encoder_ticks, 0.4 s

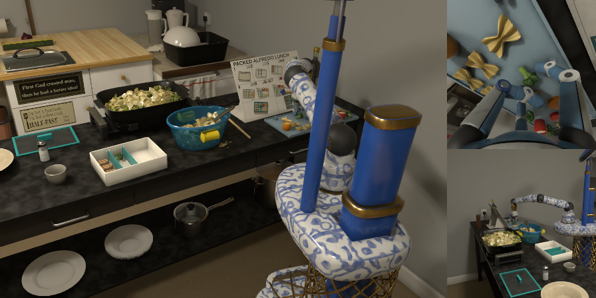R joints -10 67 -58 59 53 77 18, 648 -146 860, -1 0 -100, 56 -83 -1, 47, tips 0 28 102, 29 18 147, -28 16 147. Torso joints 492. Base. Camera -981 707 1690, 83 -24 -50, -27 -96 2
1932,2816,1393,2720,2652,2927,2254,47,0,28,102,29,18,147,-28,16,147,492,0,0,2048

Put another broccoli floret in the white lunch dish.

1933,2799,1382,2707,2644,2954,2261,45,0,28,102,27,15,147,-28,16,147,493,0,0,2048
